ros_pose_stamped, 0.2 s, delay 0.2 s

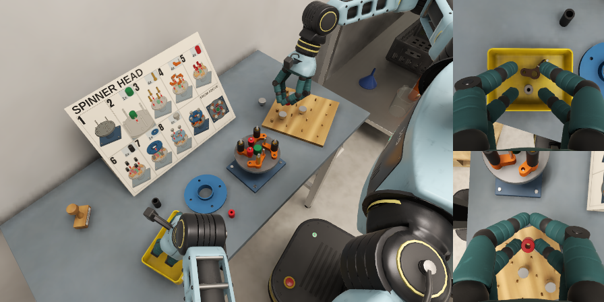R 398 -147 152, 5 47 -88, 99 -12 -1, 0, tips 19 -5 131, 19 8 131, -19 14 131, -19 -16 131. L 428 335 95, 49 5 -87, 11 -99 0, 24, tips 18 20 131, 19 -20 131, -19 -20 131, -19 20 131. Base. Camera 184 406 739, 36 -44 -82, -82 -57 -5
right_pose: {position: {x: 0.3978, y: -0.1468, z: 0.1523}, orientation: {x: -0.727, y: -0.643, z: -0.179, w: 0.162}}
right_gripper: {position: 0.0000}
right_thumb: {thumb_x: 0.0189, thumb_y: -0.0049, thumb_z: 0.1309}
right_index: {index_x: 0.0186, index_y: 0.0080, index_z: 0.1306}
right_middle: {middle_x: -0.0186, middle_y: 0.0139, middle_z: 0.1307}
right_ring: {ring_x: -0.0186, ring_y: -0.0158, ring_z: 0.1309}
left_pose: {position: {x: 0.4279, y: 0.3352, z: 0.0949}, orientation: {x: -0.966, y: -0.054, z: -0.254, w: 0.013}}
left_gripper: {position: 0.0239}
left_thumb: {thumb_x: 0.0183, thumb_y: 0.0200, thumb_z: 0.1311}
left_index: {index_x: 0.0186, index_y: -0.0201, index_z: 0.1313}
left_middle: {middle_x: -0.0186, middle_y: -0.0205, middle_z: 0.1314}
left_ring: {ring_x: -0.0186, ring_y: 0.0204, ring_z: 0.1310}
base: {forward: 0.0000, left: 0.0000, turn_left: 0.000}

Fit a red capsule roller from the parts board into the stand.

right_pose: {position: {x: 0.3878, y: -0.0231, z: 0.1796}, orientation: {x: -0.895, y: -0.366, z: -0.236, w: 0.099}}
right_gripper: {position: 0.0003}
right_thumb: {thumb_x: 0.0189, thumb_y: -0.0017, thumb_z: 0.1297}
right_index: {index_x: 0.0186, index_y: 0.0050, index_z: 0.1296}
right_middle: {middle_x: -0.0186, middle_y: 0.0092, middle_z: 0.1291}
right_ring: {ring_x: -0.0186, ring_y: -0.0111, ring_z: 0.1294}
left_pose: {position: {x: 0.4281, y: 0.3356, z: 0.0946}, orientation: {x: -0.966, y: -0.054, z: -0.253, w: 0.013}}
left_gripper: {position: 0.0237}
left_thumb: {thumb_x: 0.0183, thumb_y: 0.0199, thumb_z: 0.1312}
left_index: {index_x: 0.0186, index_y: -0.0200, index_z: 0.1313}
left_middle: {middle_x: -0.0186, middle_y: -0.0208, middle_z: 0.1314}
left_ring: {ring_x: -0.0186, ring_y: 0.0200, ring_z: 0.1309}
